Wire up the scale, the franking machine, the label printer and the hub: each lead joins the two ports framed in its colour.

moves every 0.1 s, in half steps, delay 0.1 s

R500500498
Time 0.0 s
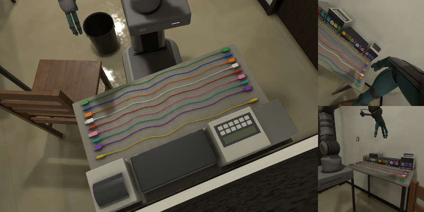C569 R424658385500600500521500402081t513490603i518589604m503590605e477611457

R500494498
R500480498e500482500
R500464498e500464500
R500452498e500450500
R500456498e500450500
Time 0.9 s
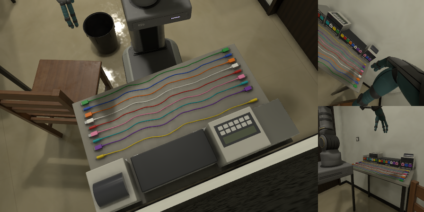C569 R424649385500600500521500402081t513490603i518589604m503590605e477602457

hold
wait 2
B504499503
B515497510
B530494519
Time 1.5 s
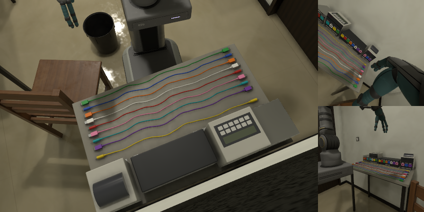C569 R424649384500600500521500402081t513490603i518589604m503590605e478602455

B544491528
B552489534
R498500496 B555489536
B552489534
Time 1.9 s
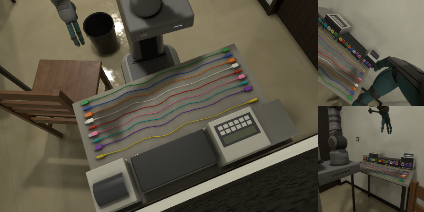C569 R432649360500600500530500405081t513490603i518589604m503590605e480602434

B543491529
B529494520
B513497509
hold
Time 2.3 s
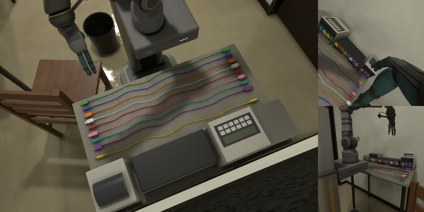C569 R441649341500600500537500407081t513490603i518589604m503590605e482602421

hold
hold
hold
hold
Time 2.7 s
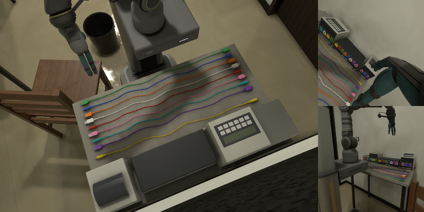C569 R441649342500600500537500407081t513490603i518589604m503590605e482602422

Ri499500500m500496500
Ri498500500m500476497
Ri496500500m501455480
Ri496500500m501456466
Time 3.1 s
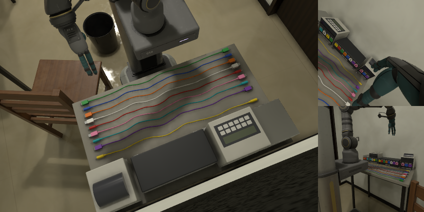C569 R441649342500600500537500407081t513490603i517589604m503581605e482602422

Rm501474463
Rm500491477
Rm501498491
Rm501499496
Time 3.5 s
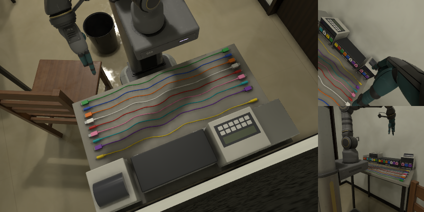C569 R441649342500600500537500407060t513489603i513588604m505537566e482602422

R502500498t500502501i500498501
R516506498t500507501i500492501m500500499
R536514499500500498500t500512501i500488501
R563524499503500496500t500512501i500488500
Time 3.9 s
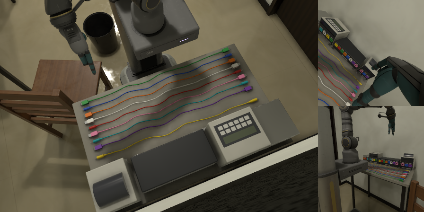C569 R442649342500600500537500407054t513493604i513582606m505537562e483602423

R585532500503500494500i500489500
R603538501503500492500t500505499i500489500
R613540502503500492500t500503498i500489500
R617542501503500490500t500507499i500489500
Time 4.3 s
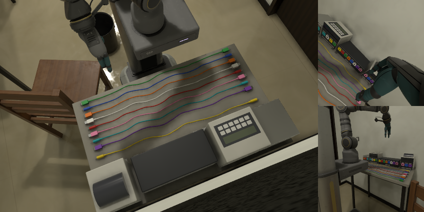C569 R457655342503600501537500407035t513505605i513567606m505537563e490604429

R619544501503500490500t500509500i500488500e538514534
R617544501503500490500t500511500i500494500
R617546501503500492500t500511500i500495500
R619544501503500492500t500511500
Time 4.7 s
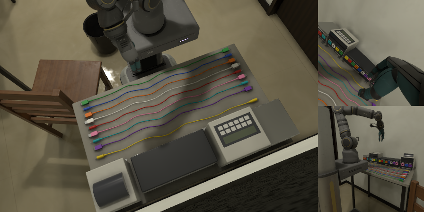C569 R476662342508600503536500407020t513513605i513556606m505537563e495605433

R619544501503500490500t500503499i500494498
R619544501503500490500t501518494i503480492m500500498e510508516
R617546501503500490500t500503500i499500500m500500499e505504509
R615548500504500488500t500501501i499506502m500500501
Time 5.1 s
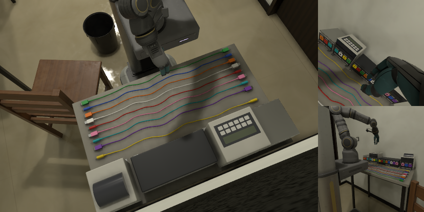C569 R500671343513599505536500407000t513529602i515542602m505537562e498608438

R615550500504500488500t500504499i500499500m500499500
R613550498504500486500t499499501i499504501m500500501
R613554498506500485500e478484456
R611558498507500481500
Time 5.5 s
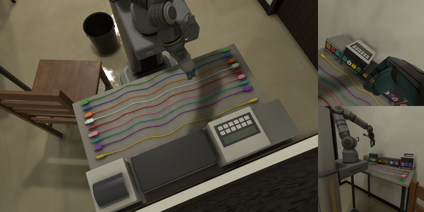C569 R518679343519598508536500407000t513530603i514547604m505536562e496606436

R610562496507500479500
R608564495507500479500t500499500
R606564495507500477500i500501500
R606564493508500473500
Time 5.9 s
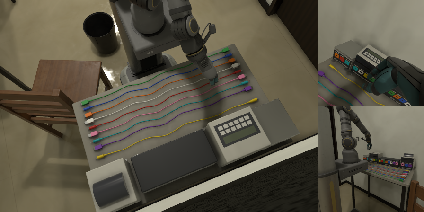C569 R541691344531594513536501407006t512526604i513552605m505537563e483603414

R606568493510500471500
R604574491510500471500e438598297
R600580490510500473500e460628312
R591588487510500473500e475652335
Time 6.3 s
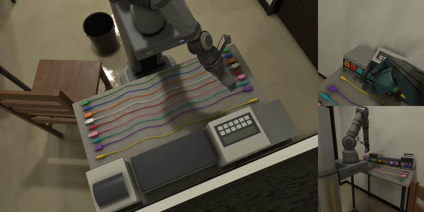C569 R558701343544588518537500407007t512526604i513553605m505537563e473611388

R579596483510500475500e485668363
R560602478507500477500e491666396
R542600478505500480500e494654426
R523588479504500486500e497628453
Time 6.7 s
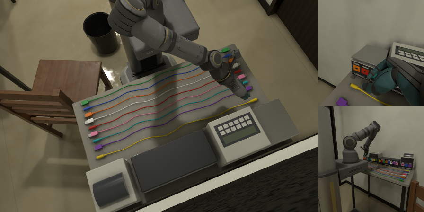C569 R574719341558578523537501407007t512525604i513553605m505537563e470644360

R512570484503500490500
R504544488
hold
R498506498
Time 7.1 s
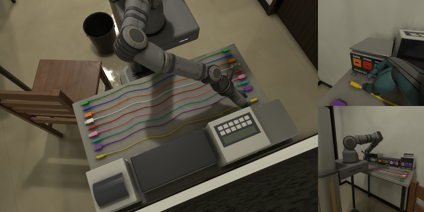C569 R577730338562574525537500407007t512525604i513553605m505537563e469656356

hold
hold
R512506504500502500500
R523514507
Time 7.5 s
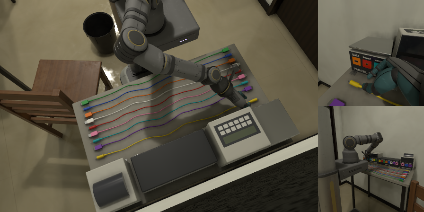C569 R577731338562574525537500407007t512525604i513553605m505537563e470657356

R535524511500502500500
R538528514500502500500
R531532510
R517532507
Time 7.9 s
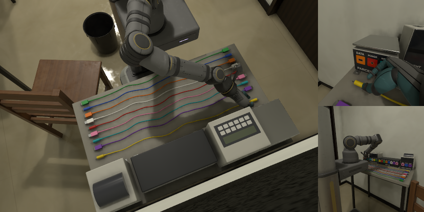C569 R583735340562574524536500407007t512525604i513553605m505537563e476662355

R506526503
R500518500
hold
R500504500
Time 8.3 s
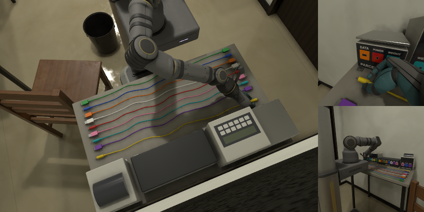C569 R584739340563574524535500406007t513526604i513553605m505537563e477665355

hold
Rt499505500i500496500
hold
Rt499505500i500495500
Ri501495500
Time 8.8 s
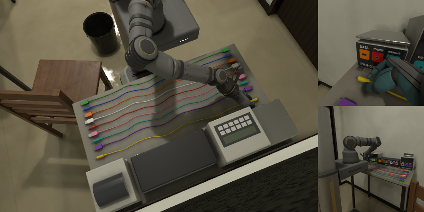C569 R584739340563574524535500406003t514528605i513550606m505537563e477665355

Rt499504499i500496499m500500499
Rt499508497i501493497m500500497
Rt500509497i501492497
Rt500510497i502491497m500500497
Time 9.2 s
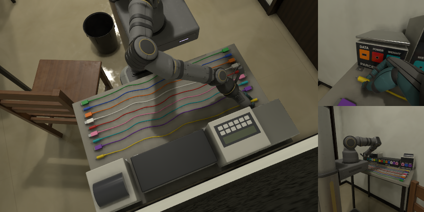C569 R584739340563574524535500406001t514529605i513549605m505537561e477665355

Rm500500497
hold
hold
R500494500m500500497
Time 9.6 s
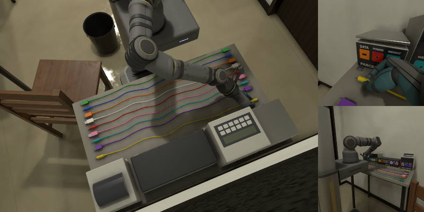C569 R584739340563574524535500406001t514530605i514549606m505537558e477665355

R500484502
R496474514t499508498i500492498
R490470529t500505499i500495499m500500498
R483478548m500500499e480492501
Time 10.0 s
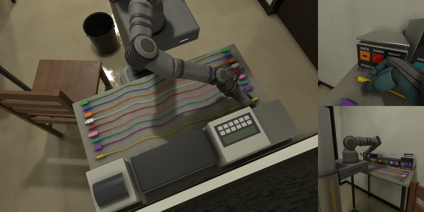C569 R584737342562574524535500406001t513530605i513549606m505537555e476662355

R482488558m500500501
R484494554m500500502
R488498541
R493500523
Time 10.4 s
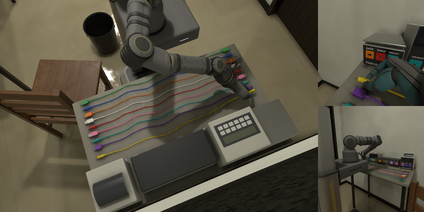C569 R581735350563574524535500406001t513529605i513549606m505537556e473662355

hold
hold
hold
R498502502500502500500
R497506506500504500500
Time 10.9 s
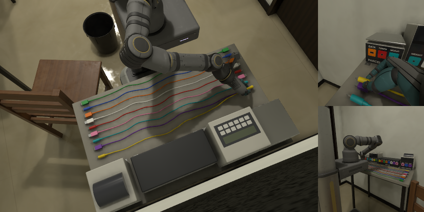C569 R580735353563574524535500406001t513529605i513549606m505537556e473663355

R497510506
R497512504t502505498m500500501
R498514500
R498512500
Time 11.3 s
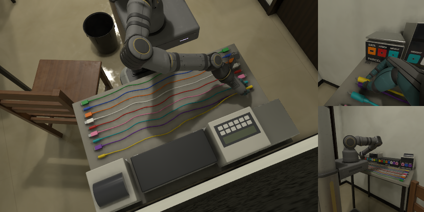C569 R580736354563574523534500406001t513529605i513549606m505537557e473664355

R500510500
hold
hold
R500506500t498505499i501493498
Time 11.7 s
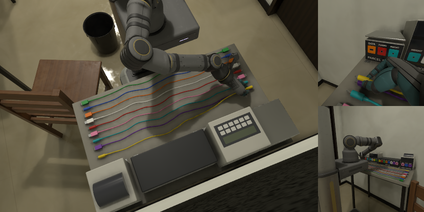C569 R580737354563574523534500406001t516530604i513550606m505537557e473665355

R500508500t498506499m500500499
hold
hold
Rt497505498m500500499
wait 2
R498494500500504500500t497507498i501490496
R496478497500510500500t497513496i502485494
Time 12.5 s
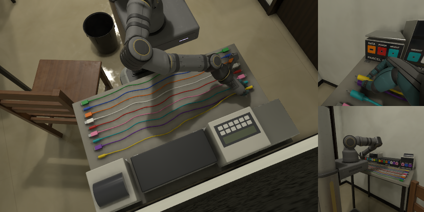C569 R580737354563574523534500406001t516530604i514550606m505537556e473666355

R495458495500518500500t498519493i503480491m500500499e496480501
R491440495500524500500t500514495i503486494m500500498
R483434493500534500500t501509498i501491497m500500498
R475434490500540502500m500501498
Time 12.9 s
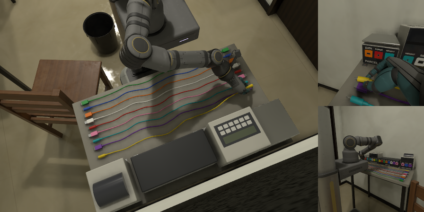C569 R579732353565574517525500403000t512530604i516548606m505537555e472663355

R468450485500546502500t503510497i500489496
R462468482500546502500t502513496i501487495e504494501
R456486482500546500500t502515495i502486494
R452496479500546500500t502516494i503484493
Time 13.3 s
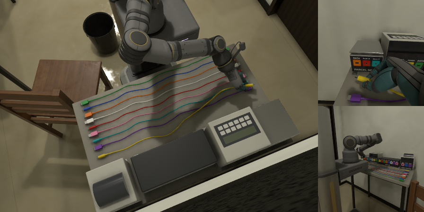C569 R574722350567575500499500400001t513529605i513549605m505538553e472658356

R451500477500546502500t502518493i503483493
R453502477500546502500t502520492i503481492
R453502477500548502500
R452504479500548502500e511520495
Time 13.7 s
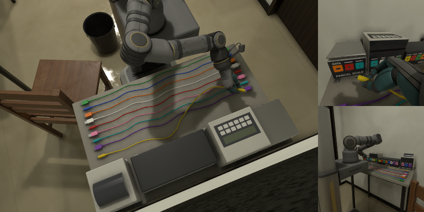C569 R566722346563575481471500404001t514530605i514548605m505538553e473659355

R453502477500548502500i501480491
R453502477500546502500
R455502477500546500500t504516494i500483493
R455502477500546500500t504511497i501489496
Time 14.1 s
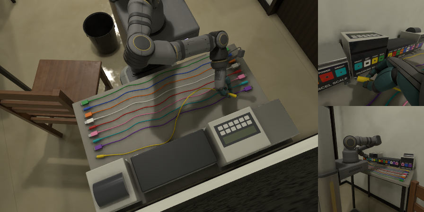C569 R556722341553575462442500418000t513530605i514548605m505538553e476663355

R455504475502546502500t503509497i502491497e518502501
R455504473502546502500t501509497e520482501
R458508466502546502500e532468505
R464514458500546500500e536464505
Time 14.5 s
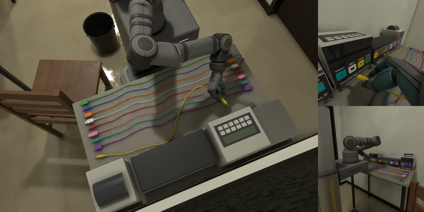C569 R548723336540576449422500438001t515530605i514549606m505538553e479661355

R473520452500542500500e538472505
R481520451500534500500e534482505
R488518458500524500500
R492514469500516500500t500509497
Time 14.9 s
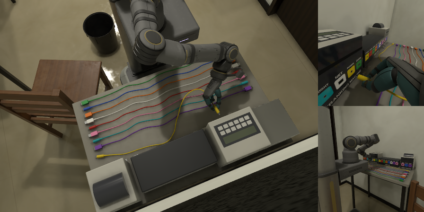C569 R543726329528576441410500457001t515530605i514549606m505538553e484658356

R497508481500510500500
hold
hold
hold
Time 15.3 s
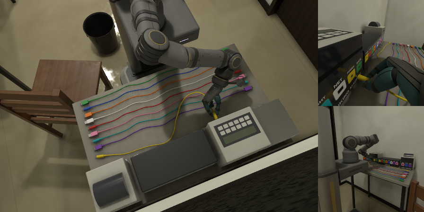C569 R542728324523576439407500464001t515529605i514549606m505538553e486659356

hold
R500502498502498500500
R503506494502496500500
R503508492
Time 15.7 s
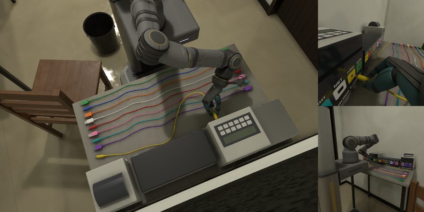C569 R542728324523576440407500464001t515529605i514549606m505538553e486659356

R503506490
R503502490
R503500492
R503498492
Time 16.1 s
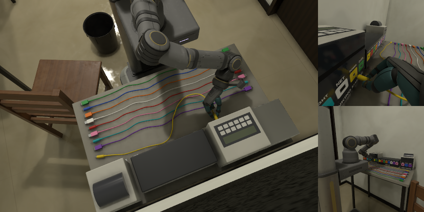C569 R543730323524577440407500463001t515529605i514549606m505538553e486659356

R503498492500502500500
R503498490500508500500
R505500491500514500500
R505500493500512500500t500510497i501489496
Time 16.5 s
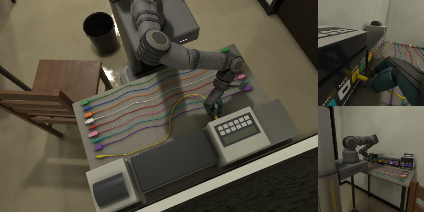C569 R543729322522577440406500465001t514529605i514549606m505538553e488660356

R503500494500508500500t501512496i501487495
Rt502514495i502485494
Rt503516494i503484493
Rt503517493i503482492
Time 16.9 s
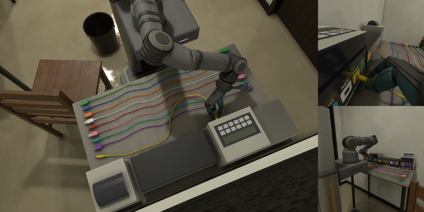C569 R544729321519577439405500470001t513530604i513549606m506538553e489661356

Rt504519493i504480492
R499504496i501480491
R499506494i499479490
R503506496500502500500i503480491
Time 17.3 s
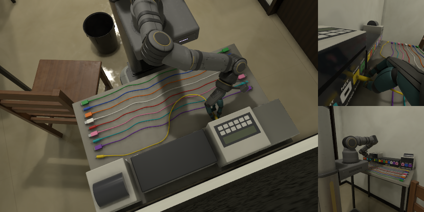C569 R544730321519577439405500470000t512530604i514548606m505538553e489661356

R508502499t505517494i503483493
R510494501t506519493i504481492
R506488499e508486503
R499486496500502500500e504482503
